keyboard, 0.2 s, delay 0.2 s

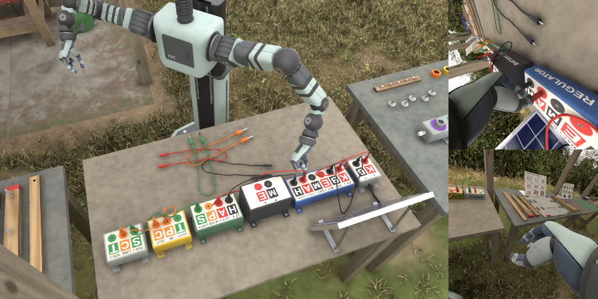R -618 985 1131, 44 85 -29, -55 0 -84, 14, tips 12 21 104, 13 58 105, 6 36 62, -8 34 55. L 305 1143 710, 36 70 -62, 93 -22 30, 0, tips 13 -33 104, 15 -41 105, 5 -37 58, -8 -35 51. Base. Camera 1238, 0 81 58, 100 0 0

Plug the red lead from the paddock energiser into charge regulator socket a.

R> d14 f18 s41 k1 e2 l2 L> a1 r5 w1 z15 thumb 1 7 0 index -1 -11 0 middle 0 0 1 ring 0 0 1
